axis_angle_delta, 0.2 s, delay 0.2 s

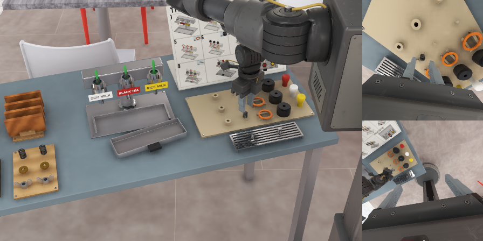R 457 -7 448, 0 0 -100, 0 -100 0, 110. L 422 283 51, 1 0 -100, 70 -71 0, 32. Base. Camera -840 465 1131, 74 2 -67, 0 -100 -3

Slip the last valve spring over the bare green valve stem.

right position: 0.0 0.0 0.0
left position: 0.0 -0.1 -1.6; rotation: -0.32 -0.53 0.78 0.1
base: 0.0 0.0 0.0
